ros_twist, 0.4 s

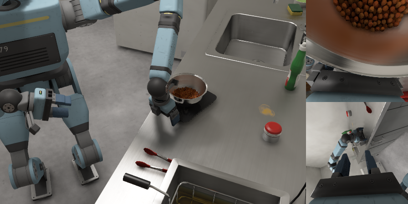R 532 100 205, 16 93 -34, -6 -34 -94, 42. L 526 467 23, -9 23 -97, 92 39 1, 94. Camera 1401 62 956, -69 28 -67, 38 92 -1

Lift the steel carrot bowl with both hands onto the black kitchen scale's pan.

right_twist: {linear: {x: 0.000, y: 0.000, z: 0.000}, angular: {x: 0.00, y: 0.00, z: 0.00}}
right_gripper: {position: 0.042}
left_twist: {linear: {x: -0.070, y: 0.120, z: 0.000}, angular: {x: 0.00, y: 0.01, z: -0.19}}
left_gripper: {position: 0.094}
